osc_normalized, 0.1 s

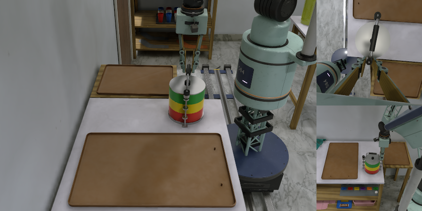R 504 82 192, 0 0 -100, 89 -46 0, 26. Base. Camera 1088 1148 867, -31 -75 -59, -92 38 0

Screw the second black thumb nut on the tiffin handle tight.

[-0.001, -0.004, 0.001, 0.000, 0.001, 0.049, 0.66, 0.000, 0.000, 0.000]
